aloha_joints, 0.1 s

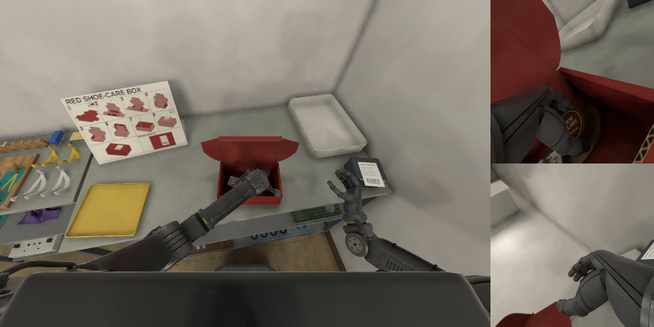R joints -21 56 -31 101 64 59 64, 404 -293 214, 67 71 22, 67 -71 22, 40, tips 12 13 105, 17 66 105, 3 66 105, -11 66 102, -23 67 92. L joints 21 0 -53 77 -6 -59 39, 483 -77 34, 2 0 -100, -95 32 -2, 50, tips 13 -8 105, 18 -69 105, 3 -72 105, -11 -68 102, -23 -67 92. Torso joints 855. Base. Head 0 56. Camera 124 -3 713, 56 0 -83, 0 -100 0
[0.374, 0.003, -0.921, 1.347, -0.108, -1.029, 0.673, 0.62, 0.013, -0.008, 0.105, 0.018, -0.069, 0.105, 0.003, -0.072, 0.105, -0.011, -0.068, 0.102, -0.023, -0.067, 0.092, -0.363, 0.973, -0.538, 1.770, 1.119, 1.022, 1.114, 0.50, 0.012, 0.013, 0.105, 0.017, 0.066, 0.105, 0.003, 0.066, 0.105, -0.011, 0.066, 0.102, -0.023, 0.067, 0.092, 0.855, 0.000, 0.000, 0.000, -0.001, 0.977]

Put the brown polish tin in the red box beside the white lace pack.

[0.372, 0.001, -0.922, 1.333, -0.112, -1.014, 0.676, 0.44, 0.012, -0.024, 0.103, 0.017, -0.062, 0.104, 0.004, -0.066, 0.104, -0.010, -0.065, 0.102, -0.023, -0.067, 0.092, -0.363, 0.972, -0.539, 1.769, 1.118, 1.022, 1.115, 0.50, 0.012, 0.013, 0.105, 0.017, 0.066, 0.105, 0.003, 0.066, 0.106, -0.011, 0.066, 0.102, -0.024, 0.068, 0.092, 0.855, 0.000, 0.000, 0.000, 0.002, 0.976]
